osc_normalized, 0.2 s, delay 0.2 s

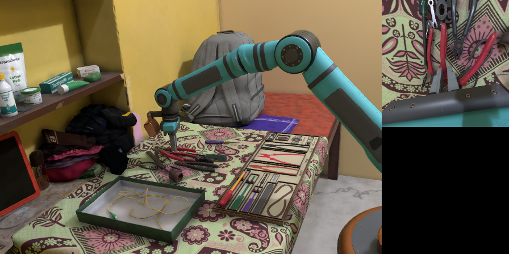R 715 -651 63, -1 0 -100, 39 92 -1, 11. Base. Camera 932 829 725, -18 -91 -36, -97 23 -8

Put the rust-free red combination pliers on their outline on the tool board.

[0.000, 0.000, 0.000, 0.000, 0.000, 0.000, 1.00, 0.000, 0.000, 0.000]
